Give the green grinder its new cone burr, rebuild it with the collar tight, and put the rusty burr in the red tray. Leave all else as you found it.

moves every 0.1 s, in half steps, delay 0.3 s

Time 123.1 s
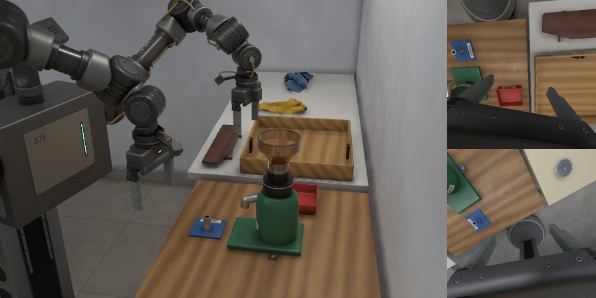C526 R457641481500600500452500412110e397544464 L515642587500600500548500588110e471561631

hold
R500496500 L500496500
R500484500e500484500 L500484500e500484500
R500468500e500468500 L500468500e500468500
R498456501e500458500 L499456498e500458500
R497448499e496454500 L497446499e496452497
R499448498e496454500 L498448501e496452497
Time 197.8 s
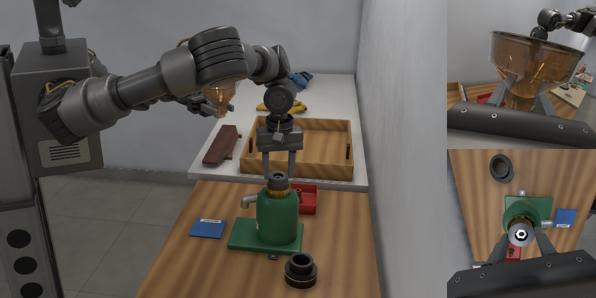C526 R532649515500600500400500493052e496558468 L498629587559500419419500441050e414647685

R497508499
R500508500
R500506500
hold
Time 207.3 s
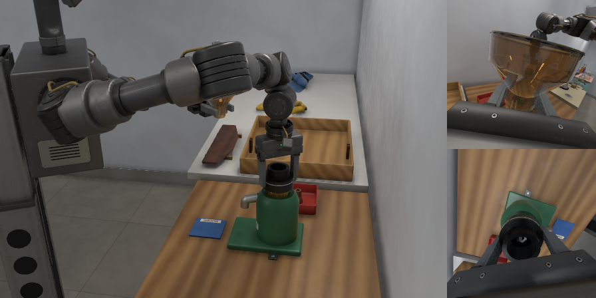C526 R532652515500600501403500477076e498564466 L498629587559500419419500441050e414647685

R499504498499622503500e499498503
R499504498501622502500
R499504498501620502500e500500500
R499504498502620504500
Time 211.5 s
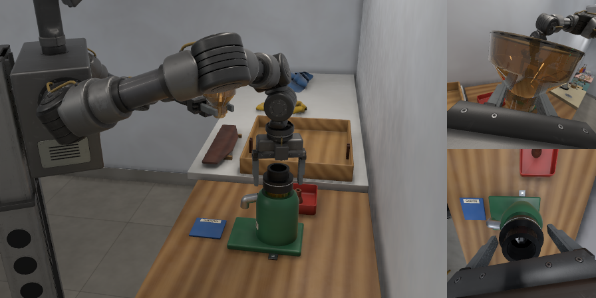C526 R532653515499600500599501516102e497561468 L498628587559500419419500441050e414647685

R500500500500378500500e502504499
R500500500500378500500
R500500500502378499500e501504497
R500498500501380497500
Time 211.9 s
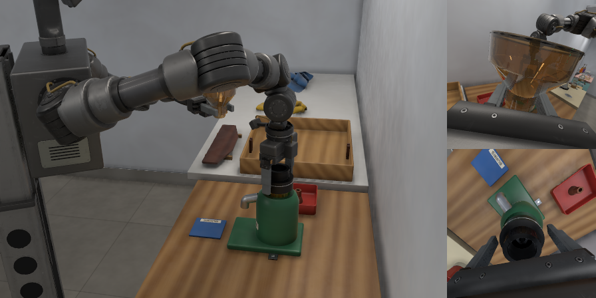C526 R532653514500600500550500587102e497561468 L498628587559500419419500441050e414647685

R500500500501380497500
R498500501500378500500e500502500
R498500501500378500500
R500500500500378500500e501504497
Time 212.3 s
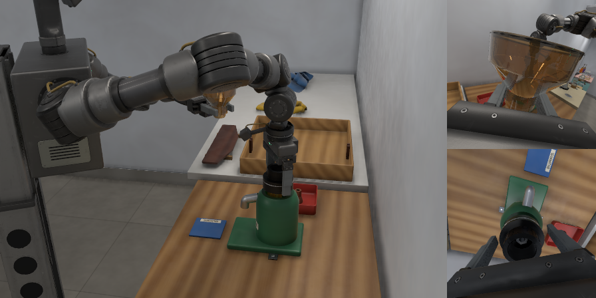C526 R532653514500600501463499593102e497561468 L498629587559500419419500441050e414647685

R500498500499380498500
R499500498500378500500e501502497
R500500500502398499464e502508495
R500500500502444499500
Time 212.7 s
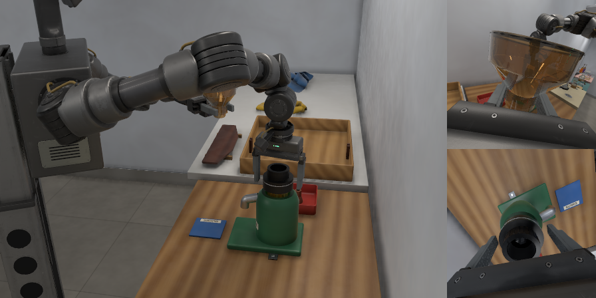C526 R532653515500600500404499529102e497561468 L498628587559500419419500441050e414647685

R499500498500482500500
hold
R500500500
hold
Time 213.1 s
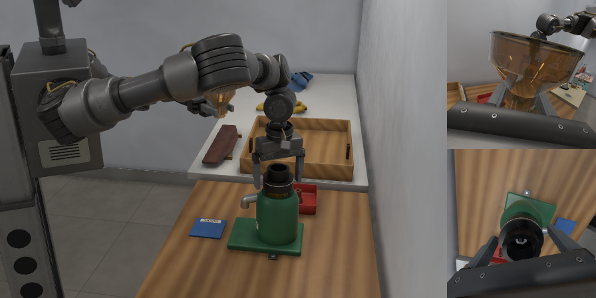C526 R532653515500600501404500471096e497561468 L498629587559500419419500441050e414647685

R498500501500518500500
R498500501500564500500
R498500501500604500500
R498500501498622501500
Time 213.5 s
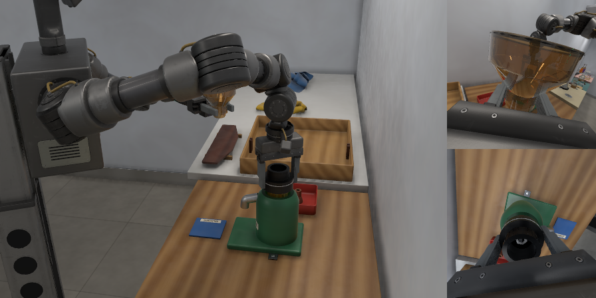C526 R532653514500600501404500472078e497561468 L498628587559500419419500441050e414647685

R500500500499620503500
R500500500501622502500e502504499
R500500500501622502500e499494503
R500500500501622502500
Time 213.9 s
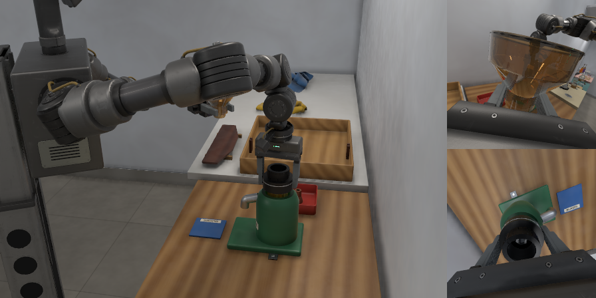C526 R532653514500600500410500544078e498565466 L498629587559500419419500441050e414647685

R500500500501620502500e500500500
R500500500501622502500
R500500500501622502500e499498498
R500500500501622502500e497494499
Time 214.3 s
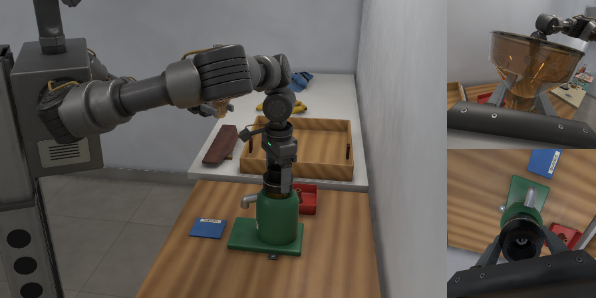C526 R532654515500600500478500598078e499566466 L498629587559500419419500441050e414647685

R500500500501620502500
R500500500501622502500e499500498
R499500498501622502500
R499500498500622500500e499500498
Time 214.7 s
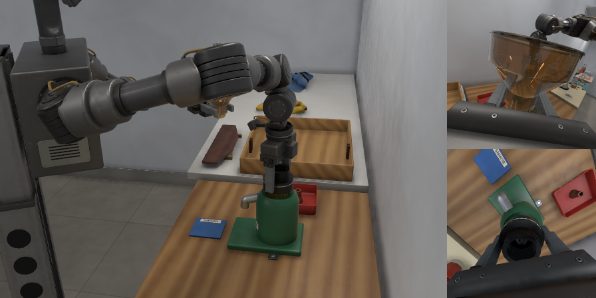C526 R532654515500600500563500578078e499565467 L498629587559500419419500441050e414647685

R499500498500622500500e498494501
R499500498501622502500
R499500498501622502500e502504499
R499500498501622502500e500498500
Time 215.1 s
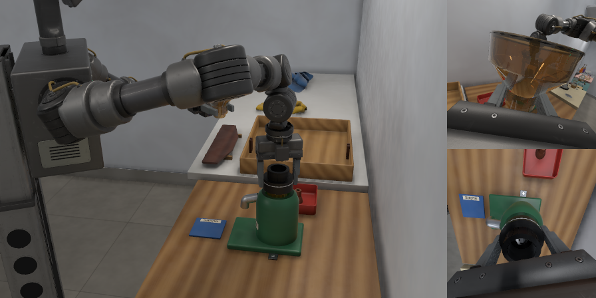C526 R532654515500600500600500499078e499566466 L498629587559500419419500441050e414647685

R499500498501622502500
R499500498501622502500e501506497
R497500499501604502500e498494501
R497500499501556502500
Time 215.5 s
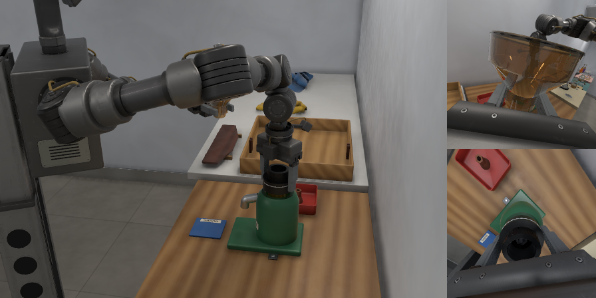C526 R532654515500600500562500422078e499566466 L498629587559500419419500441050e414647685

R497500499501518502500
hold
hold
R497500499501500502510
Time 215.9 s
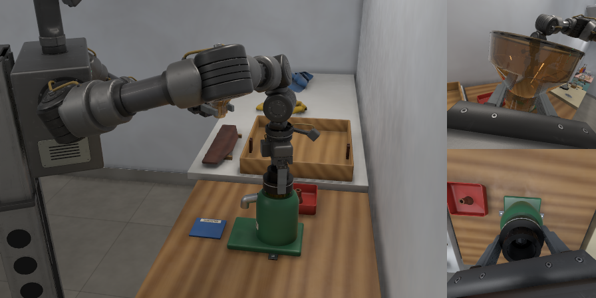C526 R532654515500600500508500400078e499566466 L498629587559500419419500441050e414647685

hold
hold
hold
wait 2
R500500500500480500515
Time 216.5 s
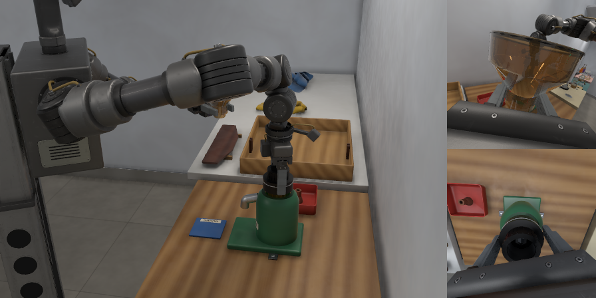C526 R532654515500600500507500400088e499566466 L498629587559500419419500441050e414647685

R500500500502434499500
R500498500502396499500e496484505
R500498500500380500500
R498500501499380498500e495478512
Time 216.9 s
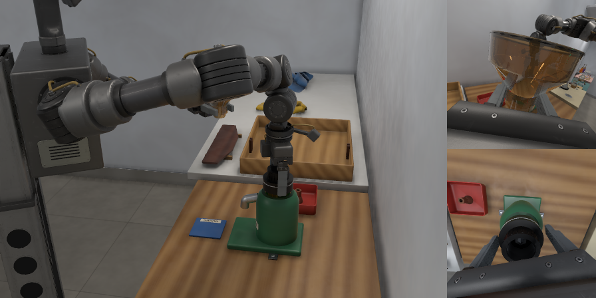C526 R532654514500600500513500401101e499566466 L498629587559500419419500441050e414647685

R498500501499380498500
R500500500500380500500e498496501
R500498500500380500500
R499500498500378500500e501504497
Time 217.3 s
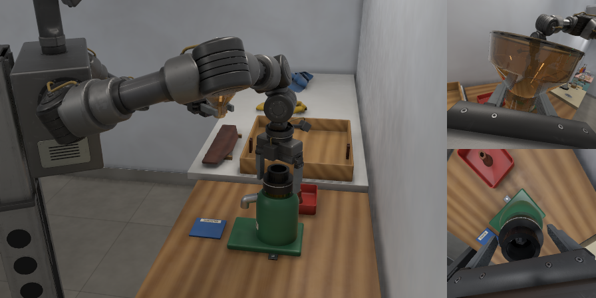C526 R532654515500600500581500442103e498562468 L498629587559500419419500441050e414647685

R500500500502378499500
R500500500502380499500e501502497
R500498500501378497500
R500500500499378498500e500500500
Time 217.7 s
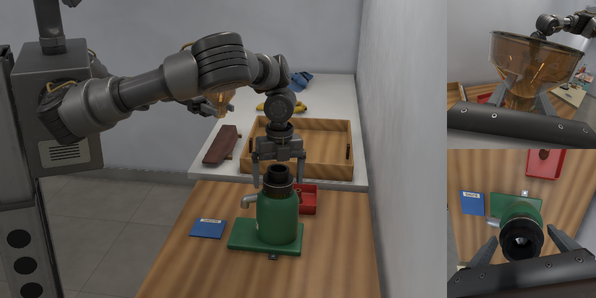C526 R532654515500600500596500527103e498561468 L498628587559500419419500441050e414647685

R500500500499378498500e502506499
R500500500500380500500
R500500500500378500500e499500498
R500500500502380499500
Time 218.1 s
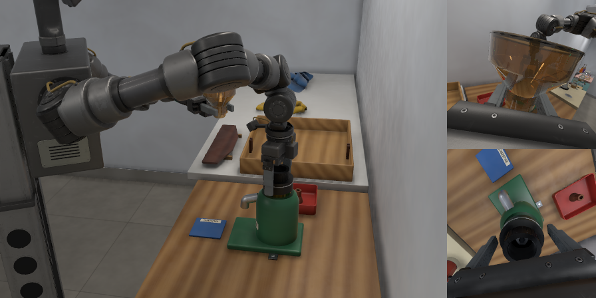C526 R532654515500600500539500592103e498561468 L498629587559500419419500441050e414647685

R499500498502380499500e499500498
R499498498499378498500e500500500
R500500500499378498500
R499500503500380500500e502504499
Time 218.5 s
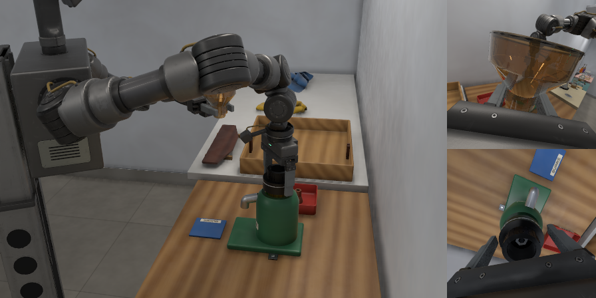C526 R532654515500600501453499588103e498562468 L498629587559500419419500441050e414647685

R498500501500378500500
R499500498500396500463
R500498500500444500500e499500498
hold
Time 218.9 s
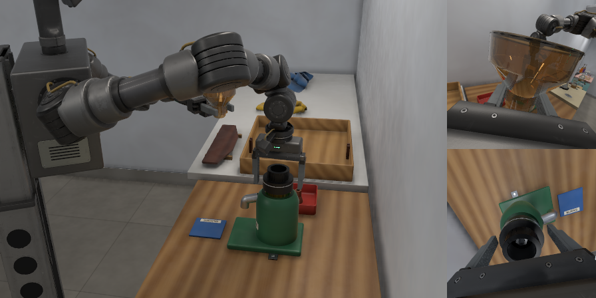C526 R532654515500600500402500518103e498561468 L498628587559500419419500441050e414647685

R500500500500498500500
hold
R499500498
R499500498500520500500
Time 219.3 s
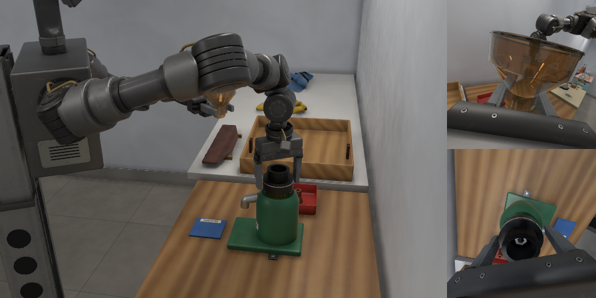C526 R532654515500600500404500471084e498562468 L498629587559500419419500441050e414647685

R499500498500566500500
R499500498500604500500
R499500498501620502500
R499500498501622502500e503516494
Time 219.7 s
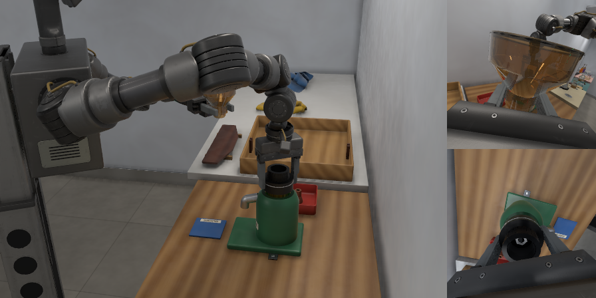C526 R532654515500600500403500476077e498562468 L498628587559500419419500441050e414647685

R499500498501620502500
R499500498501622502500e500500500
R499500498501622502500
R499500498501622502500e500498500
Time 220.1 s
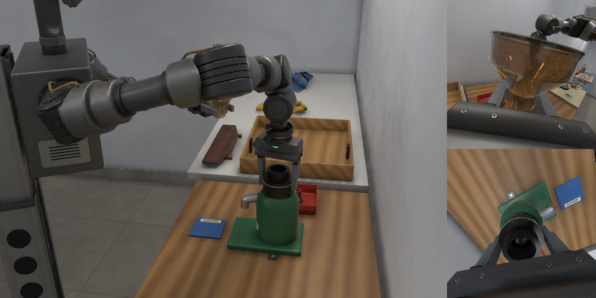C526 R532654515500600500416500554077e499566466 L498629587559500419419500441050e414647685

R497500499501622502500e499494503
R497500499501620502500
R497500499501622502500e500500500
R497500499501622502500
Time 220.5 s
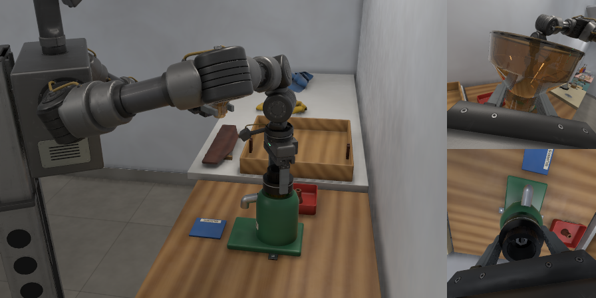C526 R532654515501600500490500600077e499566466 L498628587559500419419500441050e414647685

R498500501501620502500e499500498
R498500501501622502500e498494501
R500500500501622502500
R500500500501622502500e500502496
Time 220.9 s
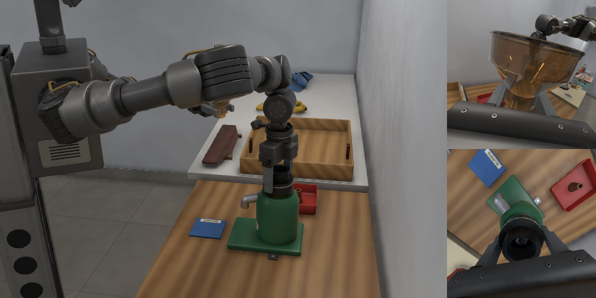C526 R532654515500600500571500570077e499566466 L498629587559500419419500441050e414647685

R500500500501622502500e499498498
R500500500501620502500
R500500500501622502500e499500498
R500500500501622502500
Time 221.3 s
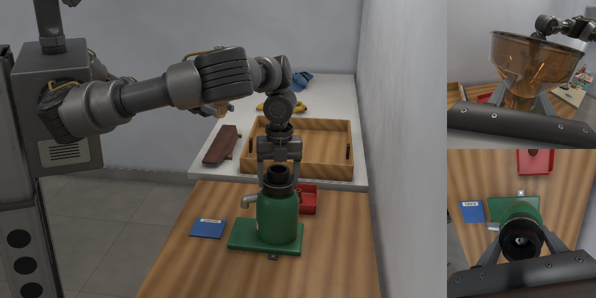C526 R532654515500600500599500487077e499566466 L498628587559500419419500441050e414647685

R500500500501622502500e501506497
R500500500501602502500
R500500500501558502500
hold
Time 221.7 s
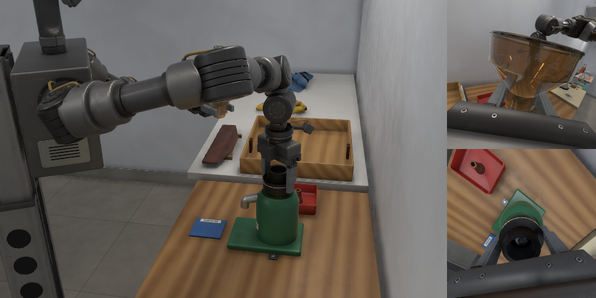C526 R532654515500600500552500415077e499567466 L498629587559500419419500441050e414647685

hold
R500500500501500502511
hold
hold
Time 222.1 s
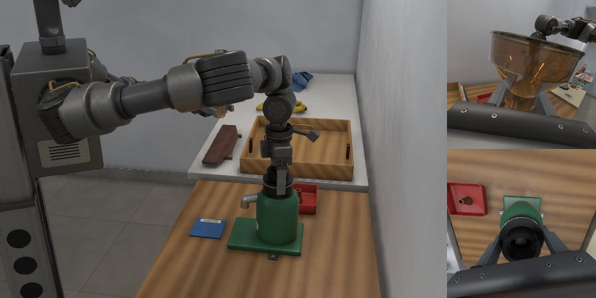C526 R532655515500600500507500400077e499568466 L498628587559500419419500441050e414647685

hold
R499500498500496500514
R499500498502460499500
R498500501502412499500e496486502
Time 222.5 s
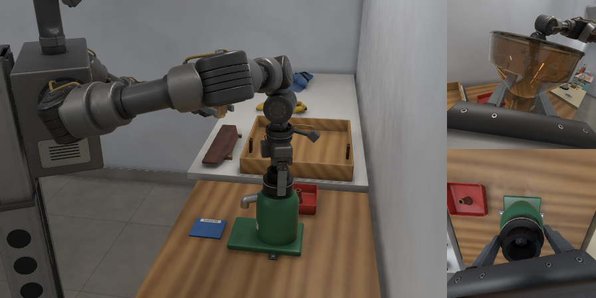C526 R532655515500600500507500400088e499568466 L498629587559500419419500441050e414647685

R498500501500386500500
R500498500499380498500
R500498500500378500500e495480507
R500500500500378500500
